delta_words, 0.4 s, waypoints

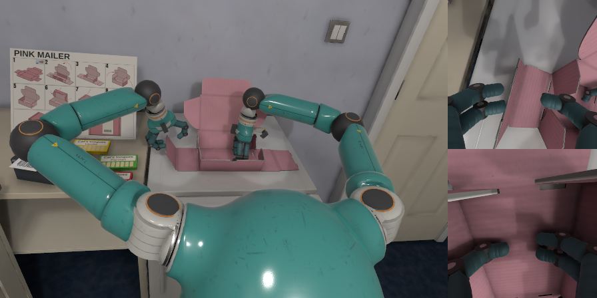R 112 623 881, -12 99 -6, 11 -5 -99, 33, tips 0 -26 129, 12 25 130, -12 25 131. L -117 563 862, 23 90 38, 87 -37 33, 45, tips 0 32 130, 12 -31 131, -12 -28 128. Base. Camera 627, 6 55 83, 99 -11 0

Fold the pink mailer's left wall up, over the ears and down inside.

R down 9 near 1 tipaway 0 open 9t500497502i500511506m500500501 L right 14 up 4 near 9 tipaway 10 cw 19 tipright 19 close 1i500500500m500501503
